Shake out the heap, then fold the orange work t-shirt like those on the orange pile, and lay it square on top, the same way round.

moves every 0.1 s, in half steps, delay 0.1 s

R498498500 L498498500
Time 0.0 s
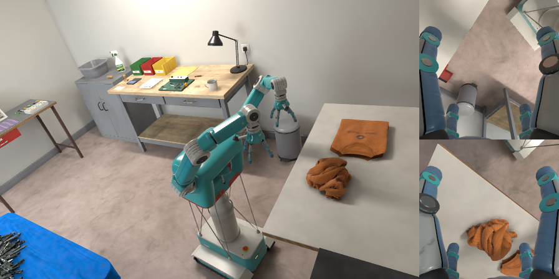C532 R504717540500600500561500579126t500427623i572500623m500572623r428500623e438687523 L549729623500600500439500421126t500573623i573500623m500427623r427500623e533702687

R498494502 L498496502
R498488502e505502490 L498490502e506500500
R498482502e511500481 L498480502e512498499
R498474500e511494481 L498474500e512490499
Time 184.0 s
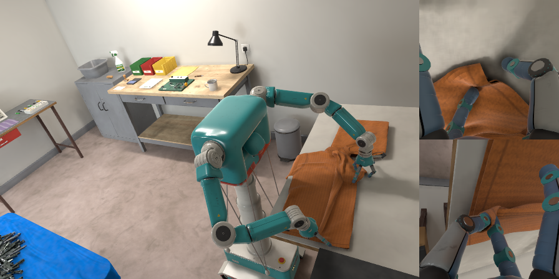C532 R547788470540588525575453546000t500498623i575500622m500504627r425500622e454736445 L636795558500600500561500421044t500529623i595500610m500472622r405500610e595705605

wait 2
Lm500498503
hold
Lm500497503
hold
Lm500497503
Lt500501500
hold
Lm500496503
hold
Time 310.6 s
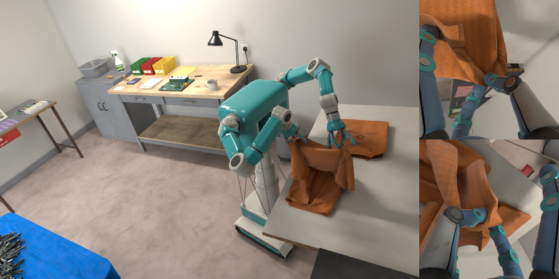C532 R550728569523591535559458569000t500489621i575500622m500502624r425500622e482718522 L600728539509584446587520545000t500501622i576500622m500488623r417500619e604674638

R492506491500502500500 L492506491
hold
hold
hold
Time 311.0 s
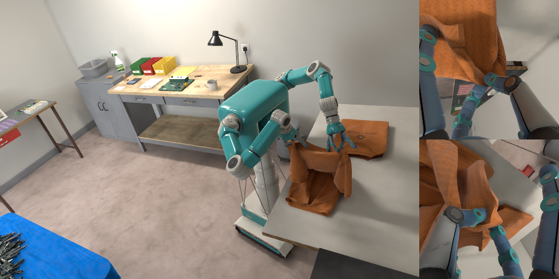C532 R548730566523591536560458568000t500489621i575500622m500502624r425500622e479719522 L599730536508583445588521543000t500501622i576500622m500488623r417500619e604677637

hold
hold
hold
hold
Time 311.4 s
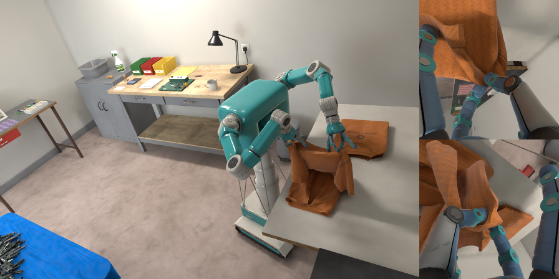C532 R548730566523591536560458568000t500489621i575500622m500502624r425500622e479719522 L599730536508583445588521543000t500501622i576500622m500488623r417500619e604676637

hold
hold
hold
hold
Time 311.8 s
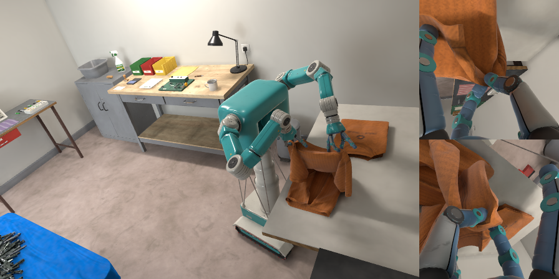C532 R548730566523591536560458569000t500489621i575500622m500502624r425500622e479719522 L599730536508583445588521543000t500501622i576500622m500488623r417500619e604676637

hold
hold
hold
hold
